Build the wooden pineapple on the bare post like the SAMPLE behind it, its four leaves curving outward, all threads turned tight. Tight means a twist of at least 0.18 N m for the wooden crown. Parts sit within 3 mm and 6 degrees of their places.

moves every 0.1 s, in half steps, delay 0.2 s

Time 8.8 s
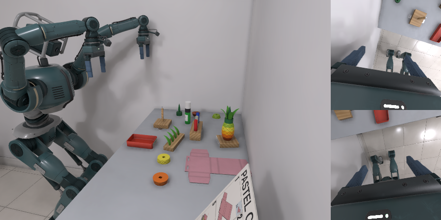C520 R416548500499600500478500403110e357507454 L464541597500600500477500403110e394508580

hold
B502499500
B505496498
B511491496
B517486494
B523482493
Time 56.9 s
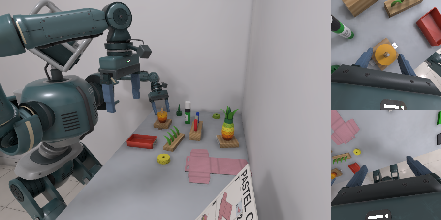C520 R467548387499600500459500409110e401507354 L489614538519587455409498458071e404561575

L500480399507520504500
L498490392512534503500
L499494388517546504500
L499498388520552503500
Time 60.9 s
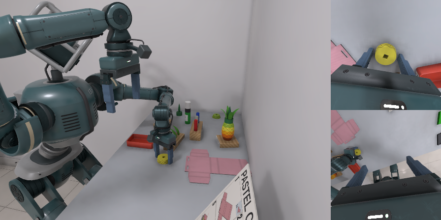C520 R467548387499600500459500409110e401507354 L490634448500600500430500571065e493582523

hold
L500500500500500500495
hold
L500500500500500500495
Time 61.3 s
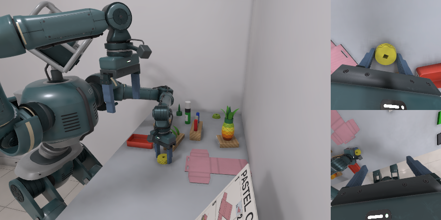C520 R467548387499600500459500409110e401507354 L490634448500600500430500571057e493582523

hold
L500500500500500500495
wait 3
L500488500
L500472502
L498448508500498500500
L500426516500496500500e501464513
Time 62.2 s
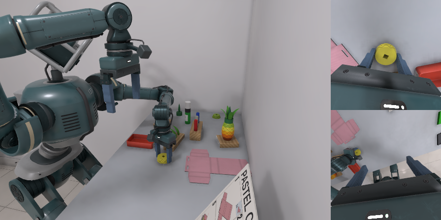C520 R467548387499600500459500409110e401507354 L490632448500600500430500571056e494582523

L499414537500492500500e494454532
L500412560500486500500
L499426580500478502500
L499440595501474502500
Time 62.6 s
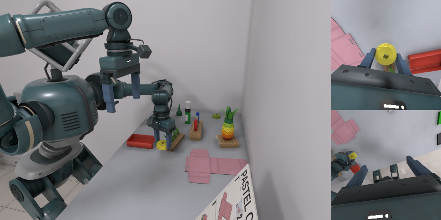C520 R467548387499600500459500409110e401507354 L490616453501600500427501568056e493575526

L499456603502472500500
L500468609502470500500
L499478611500470500500
L499482613502472500500
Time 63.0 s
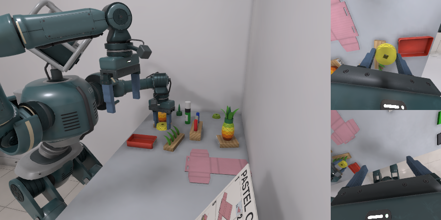C520 R467549387499600500459500409110e401507353 L490604474500600500415500553056e485569544

L498484615502472500500
L500486615502472500500
L500488615502470500500
L498488615502472499500e395492548
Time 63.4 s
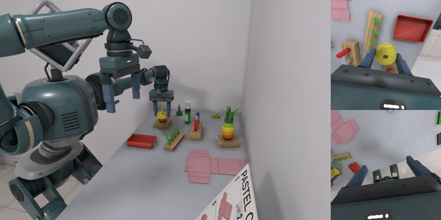C520 R467548387499600501459500409110e401507353 L490601497500600500406500534056e466566563

L499488613500476498500e398498537
L499492611500480500500
L499498603502486500500
L498504590
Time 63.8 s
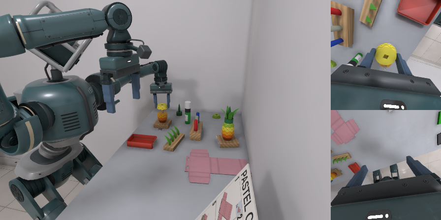C520 R467548387499600501459500409110e401507353 L490598522501600500401501515056e442564574

L499510562
L501514531
L501512513
L499504504500498500500
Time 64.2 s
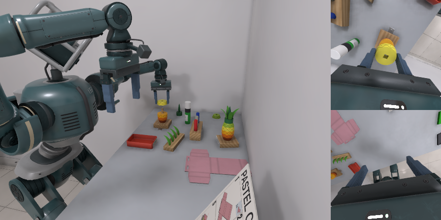C520 R467548387499600500459500409110e401507354 L489600538500600500401500511056e428563577

L500500500
hold
hold
hold
